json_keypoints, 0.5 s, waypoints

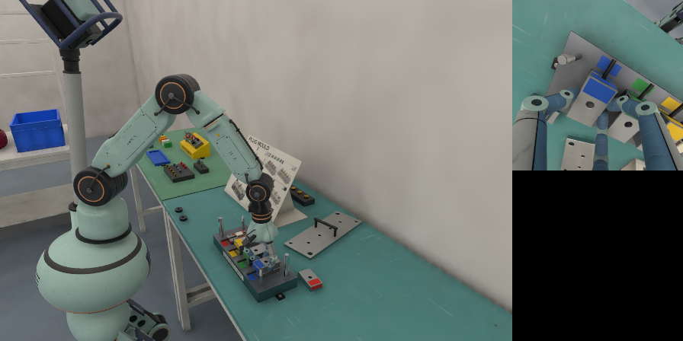R 376 -292 73, 1 -4 -100, 0 100 -4, 35, tips 0 -38 147, 12 15 142, -11 15 142. Base. Camera -65 -1076 765, 43 81 -39, 88 -48 -2
{"arm": {"points": [374.5, -286.9, 192.4, 376.3, -319.6, 73.7, 376.3, -264.4, 71.4], "thumb": [0.0, -38.2, 146.9], "index": [11.6, 15.5, 141.8], "middle": [-11.5, 15.5, 141.6]}, "base": [0.0, 0.0, 0.000]}

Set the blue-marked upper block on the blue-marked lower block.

{"arm": {"points": [374.4, -287.1, 192.1, 376.2, -326.0, 73.7, 376.2, -258.7, 70.7], "thumb": [0.0, -46.5, 147.0], "index": [22.5, 21.4, 143.0], "middle": [-22.5, 21.4, 142.9]}, "base": [0.1, 0.0, 0.000]}
